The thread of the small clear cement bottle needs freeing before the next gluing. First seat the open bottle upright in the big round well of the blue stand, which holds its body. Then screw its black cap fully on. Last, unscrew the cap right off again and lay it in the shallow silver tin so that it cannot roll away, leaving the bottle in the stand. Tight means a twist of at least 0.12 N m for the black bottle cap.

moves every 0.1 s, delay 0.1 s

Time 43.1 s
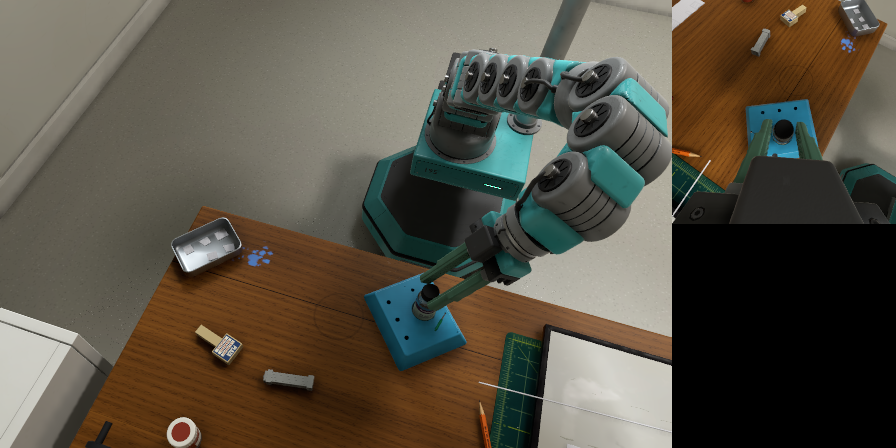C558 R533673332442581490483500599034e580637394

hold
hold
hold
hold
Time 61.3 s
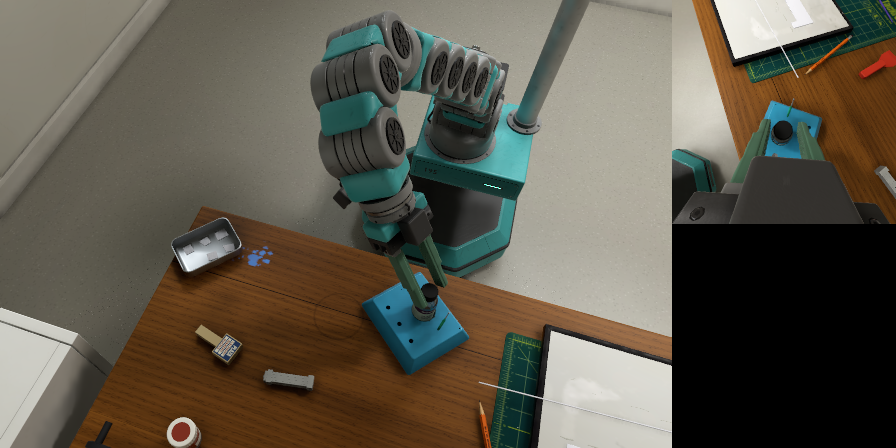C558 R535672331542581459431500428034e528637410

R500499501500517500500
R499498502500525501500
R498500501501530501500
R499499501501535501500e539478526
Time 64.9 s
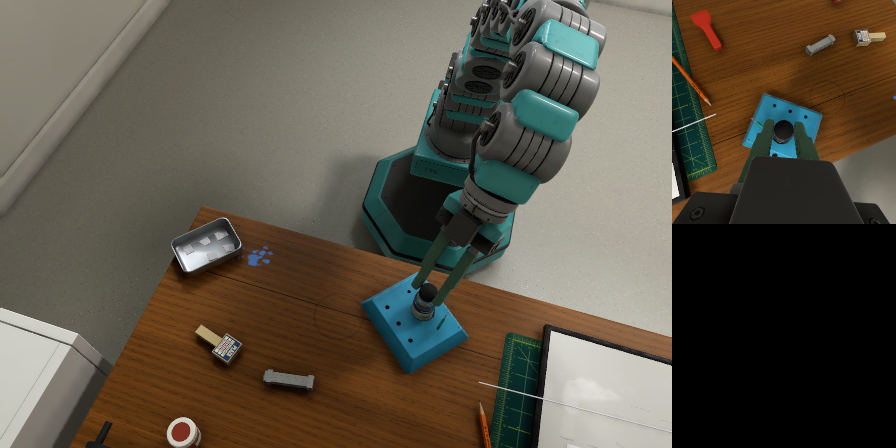C558 R533672331467585458422500563025e572622416

R502506499501452500500
R502506499501452500500
R502506499501453500500
R501506500501458501500
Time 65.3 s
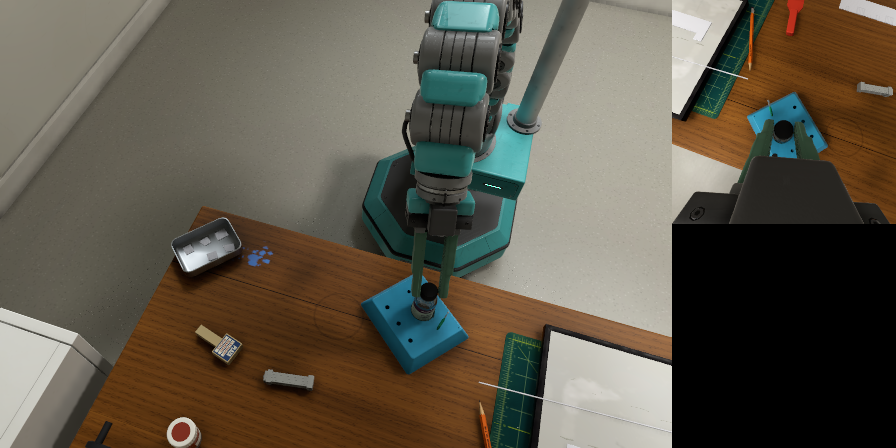C558 R534672331503584446400501496025e553621426

R501506500501464501500
R501506500501471501500e482522469
R500506499501478501500e486518473
R499503500501488501500e491511482
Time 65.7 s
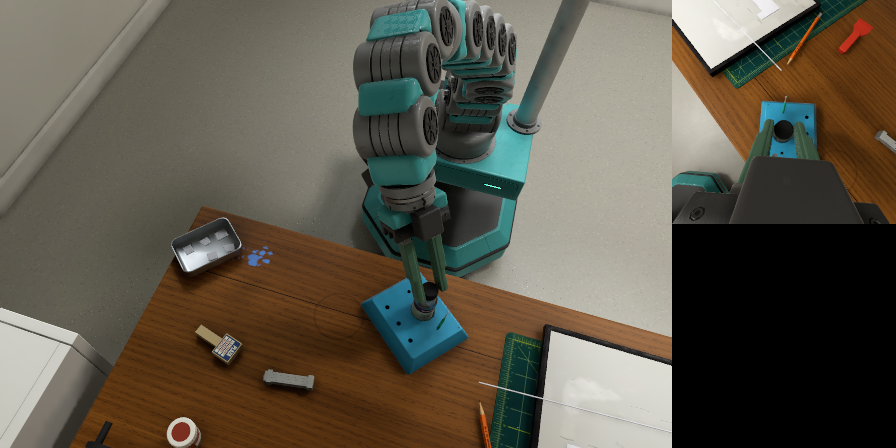C558 R534672331527584454414499449025e541630416

R499499501501496500500
R500496501e497502495
R500492501e497500496
R500490501e496501495
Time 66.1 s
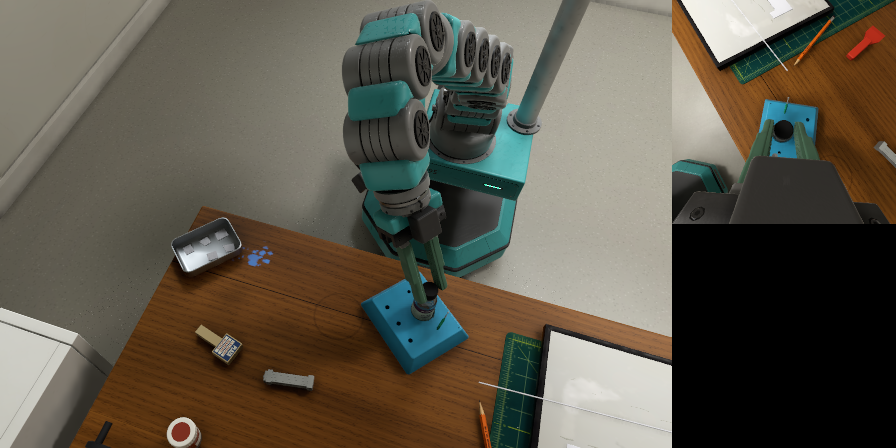C558 R534671331530585457418500443025e538633411

R500492500e496502495
R499495501e497502497
hold
hold
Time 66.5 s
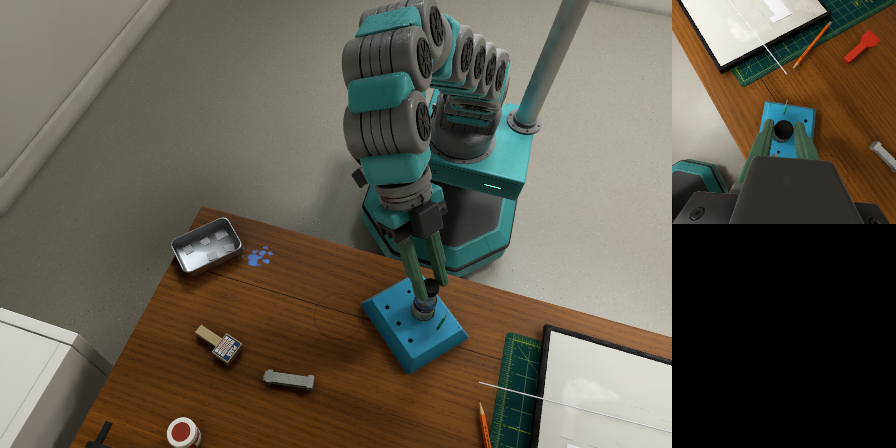C558 R534668331530585457418500443025e537633410

hold
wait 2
R501500501
hold
hold
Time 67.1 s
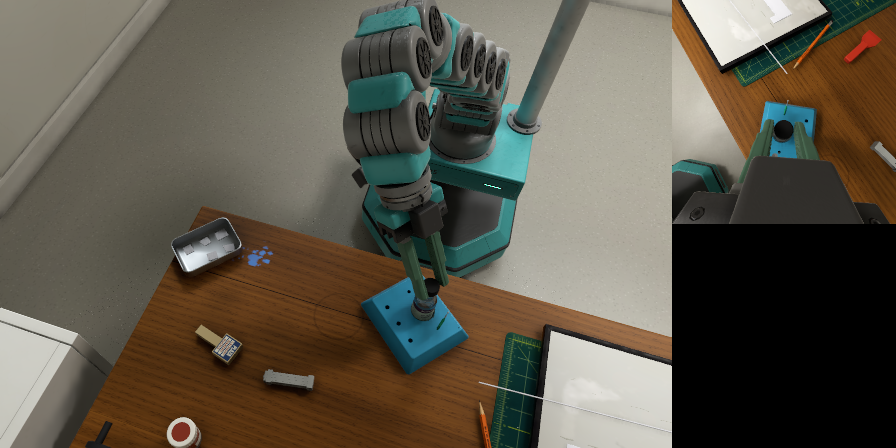C558 R535668331530585457418500443025e537633410

hold
R492496503500503500500
R482493506500508500500e493494510
R466499511500516500500
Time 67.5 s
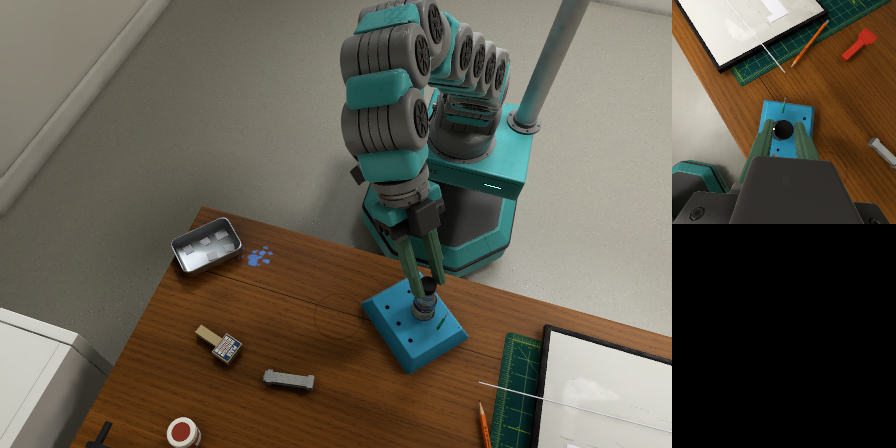C558 R532667331529585456416500446025e537633411

R451506515499523500500
R443510517499527500500
R438510520500529501500
R436511521500530501500
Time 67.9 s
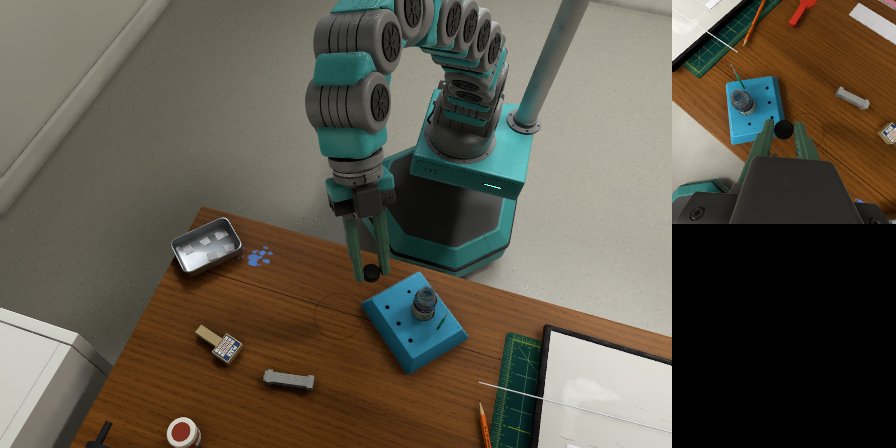C558 R511670338512585448403501478025e533627422

R436511521500530501500
R436510521500531501500
R436512521500531501500
R439510521499529501500
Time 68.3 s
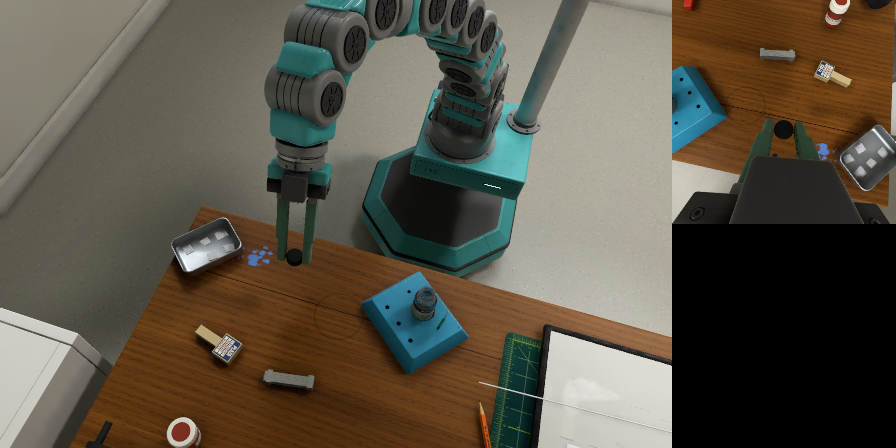C558 R479676348485585449404501529025e527627430

R443509520500527501500
R449508518500524501500
R456507516500521501500
R464505514500518501500
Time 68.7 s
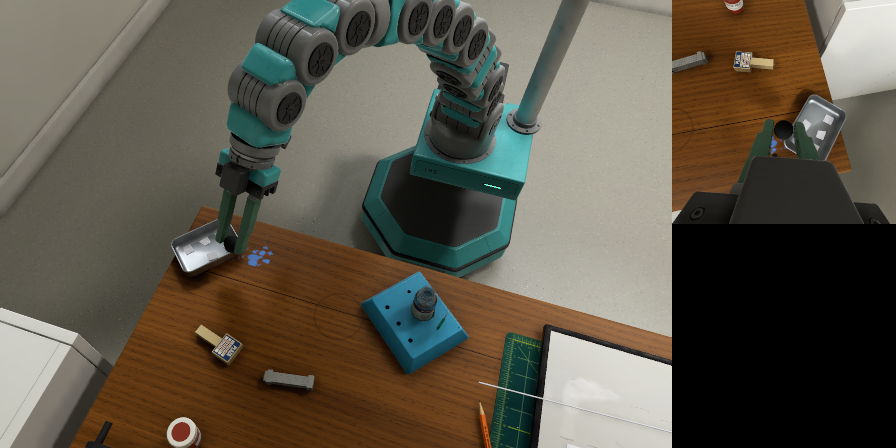C558 R459680355470585457418501558025e523630429

R471507511500514501500
R482509507500509501500
R492510504
R499506502500501500500
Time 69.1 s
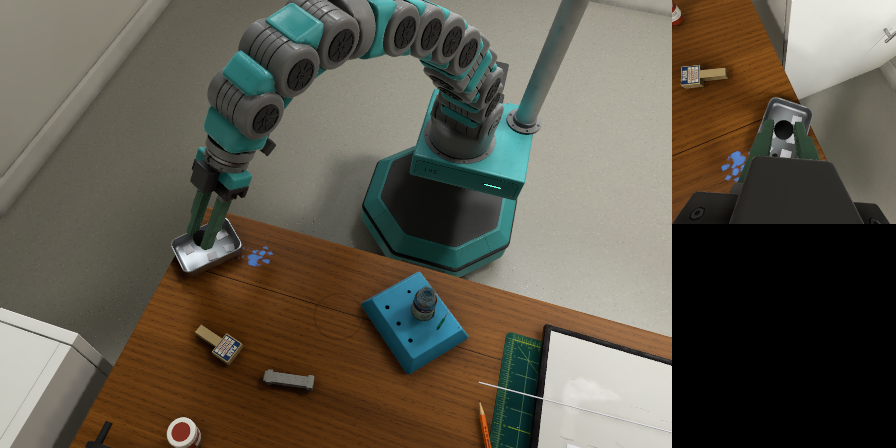C558 R448685359462585463430500572025e518633426

R500501501500501500500
hold
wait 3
R501498500
R502498500
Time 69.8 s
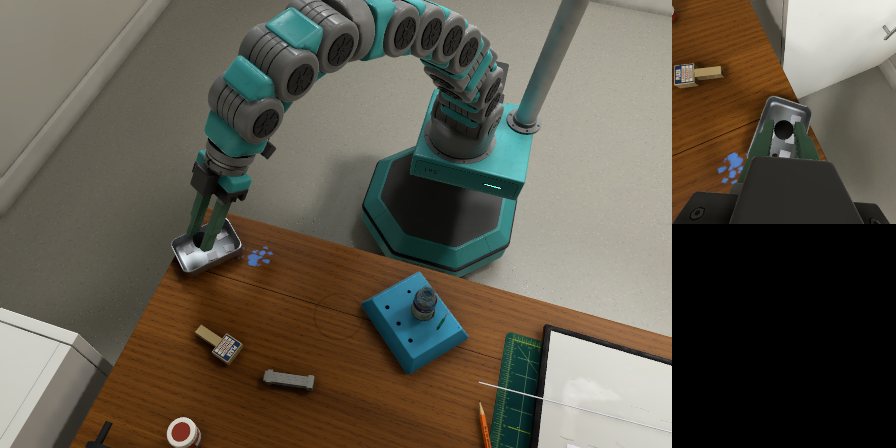C558 R447685359462585464431500572025e518633426

hold
hold
hold
R501503500
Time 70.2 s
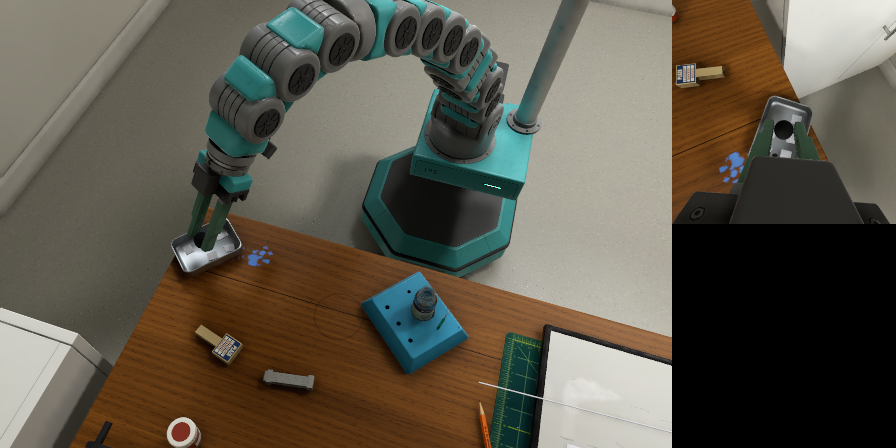C558 R448685359462585464431500572025e519633426

R501507500
R501508500
R501508501
R501508501
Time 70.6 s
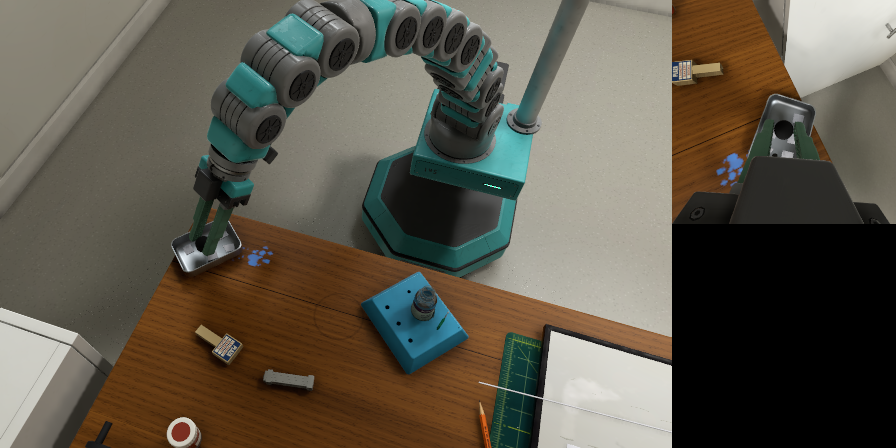C558 R448688359461585463431500572025e519634427

R501507501
R501505501
R501503501
hold
